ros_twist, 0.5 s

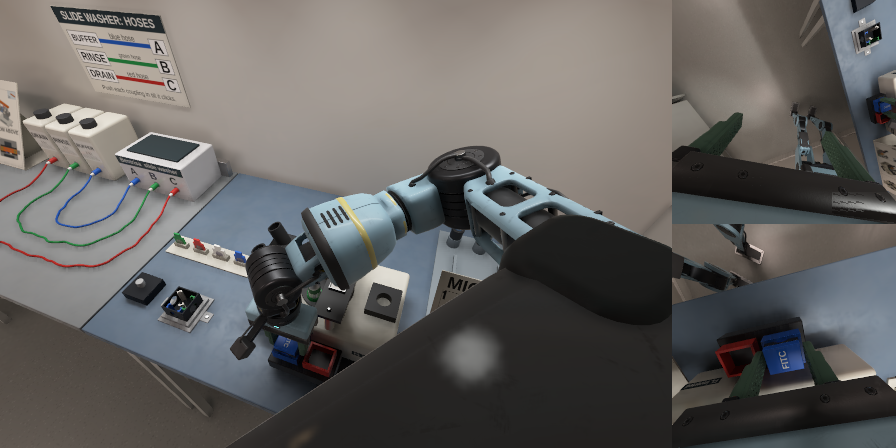R 377 -109 78, 0 0 -100, 79 62 0, 52. L 348 326 406, 0 -1 -100, 0 -100 1, 110. Base. Head -32 44. Camera 101 -43 653, 61 -38 -69, -53 -85 0

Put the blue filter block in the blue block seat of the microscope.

right_twist: {linear: {x: 0.001, y: -0.004, z: 0.097}, angular: {x: 0.00, y: 0.00, z: -0.15}}
right_gripper: {position: 0.052}
left_twist: {linear: {x: 0.000, y: 0.000, z: 0.000}, angular: {x: 0.00, y: 0.00, z: 0.00}}
left_gripper: {position: 0.110}
cmd_vel: {linear: {x: 0.000, y: 0.000}, angular: {z: 0.000}}
head: {pan: 0.00, tilt: 0.00}
